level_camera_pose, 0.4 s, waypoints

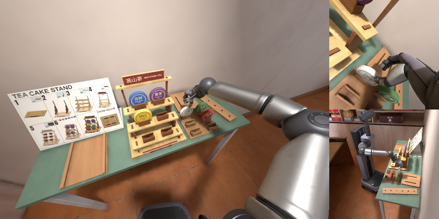R 135 430 476, 1 100 -1, -34 1 94, 28, tips 12 19 105, 20 59 105, 6 59 106, -8 34 55. Base. Head -5 45. Camera 559, 0 71 71, 100 0 0
R534607369501600499466501594028t500500500i500500500m500500500r500500500 B500500500 E500500

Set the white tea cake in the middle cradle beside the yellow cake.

R534614368501600499466501594016t500506500i500495500m500494500
